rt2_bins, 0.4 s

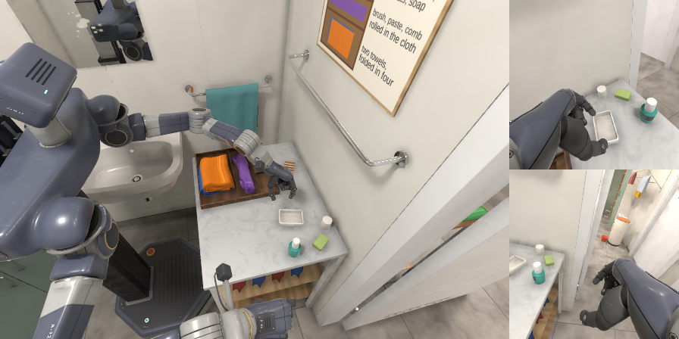R 483 -410 195, 20 37 -91, 97 -23 12, 34, tips 15 13 125, 15 80 125, 6 43 74, -10 40 66, -21 39 60. L 612 -77 145, -5 -37 -93, -99 12 0, 30, tips 15 -16 124, 15 -78 125, 7 -44 74, -10 -40 66, -21 -39 59. Base. Camera 404 -550 850, 15 66 -74, 97 -23 -1

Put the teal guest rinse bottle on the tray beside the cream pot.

0 130 122 127 131 125 125 166 128 128 128 128 128 128 128 128 128 128 128 128 128 128 128 130 67 129 122 129 132 176 128 128 128 128 128 128 128 128 128 128 128 128 128 128 128 128 128 128
